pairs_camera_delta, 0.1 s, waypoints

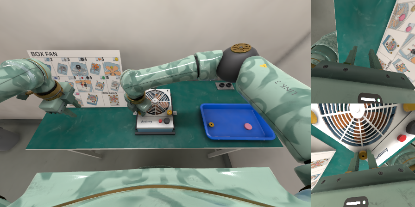R -73 42 535, 0 53 85, 79 52 -32, 24. L -348 30 480, 0 53 85, 4 -85 53, 36. Base. Camera 564, 0 -53 -85

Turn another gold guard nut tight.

R: position x=+0 y=-1 z=+0 grip=+10 | L: position x=+1 y=+0 z=+0 rotation rx=-0.3 ry=+0.2 rz=+0.4 grip=+1
